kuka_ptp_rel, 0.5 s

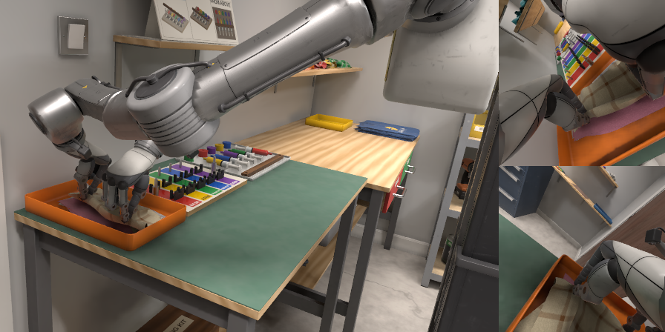R joints 73 -2 -116 45 -13 16 91, 573 270 45, 10 12 -99, 0 99 12, 0, tips 15 31 134, 20 43 131, 7 49 68, -11 47 60. L joints 42 34 -38 67 82 -62 -77, 715 227 51, 23 0 -97, 0 100 0, 0, tips 17 -41 135, 18 -55 135, 7 -48 68, -11 -46 60. Torso joints 858. Base. Camera 11 885 434, 40 -87 -29, -89 -45 11

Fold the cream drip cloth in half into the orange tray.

R: PTP_REL {A1 -0.34, A2 0.24, A3 0.12, A4 0.19, A5 -0.14, A6 -0.13, A7 -0.32}
R: SET_thumb({thumb_x -0.9, thumb_y -17.3, thumb_z 11.6})
R: SET_index({index_x -5.7, index_y 34.0, index_z 15.0})
R: SET_middle({middle_x 0.0, middle_y 0.5, middle_z 10.0})
R: SET_ring({ring_x 0.0, ring_y -3.3, ring_z 10.4})
L: PTP_REL {A1 -0.03, A2 -0.17, A3 -0.01, A4 -0.40, A5 0.03, A6 0.11, A7 -0.34}
L: GRIP(0.3)
L: SET_thumb({thumb_x -3.9, thumb_y 27.7, thumb_z 12.8})
L: SET_index({index_x -7.0, index_y -33.4, index_z 16.0})
L: SET_middle({middle_x 0.0, middle_y 0.8, middle_z 11.7})
L: SET_ring({ring_x 0.0, ring_y 2.6, ring_z 9.7})
